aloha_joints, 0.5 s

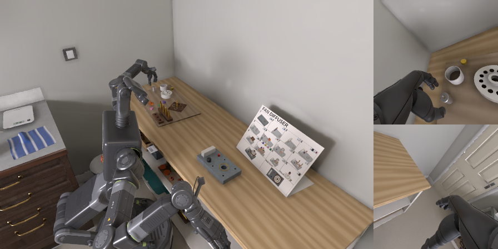R joints 119 111 -72 114 -109 97 -141, 299 -602 184, 0 0 -100, 70 -72 0, 96, tips 15 -12 123, 21 106 124, 4 106 125, -13 107 122, -28 104 102. L joints 101 94 -78 49 80 -62 3, 337 847 85, 0 0 -100, -67 -74 0, 52, tips 15 -13 124, 24 -81 125, 6 -80 125, -10 -40 66, -21 -39 60. Torso joints 162. Base. Camera 90 -1040 1033, 22 78 -59, 96 -28 -1
[1.767, 1.643, -1.355, 0.862, 1.395, -1.090, 0.049, 0.54, 0.015, -0.013, 0.124, 0.024, -0.081, 0.125, 0.006, -0.080, 0.125, -0.010, -0.040, 0.066, -0.021, -0.039, 0.060, 2.079, 1.944, -1.256, 1.982, -1.900, 1.697, -2.457, 1.00, 0.015, -0.012, 0.123, 0.021, 0.106, 0.124, 0.004, 0.106, 0.125, -0.013, 0.107, 0.122, -0.028, 0.104, 0.102, 0.162, 0.000, 0.000, 0.000]

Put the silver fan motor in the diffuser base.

[1.763, 1.643, -1.358, 0.871, 1.394, -1.087, 0.061, 0.54, 0.015, -0.013, 0.124, 0.023, -0.081, 0.125, 0.006, -0.080, 0.125, -0.010, -0.040, 0.066, -0.022, -0.039, 0.060, 2.079, 1.944, -1.256, 1.982, -1.900, 1.697, -2.457, 1.00, 0.015, -0.012, 0.123, 0.021, 0.106, 0.124, 0.004, 0.106, 0.125, -0.013, 0.107, 0.122, -0.028, 0.104, 0.102, 0.162, 0.000, 0.000, -0.001]
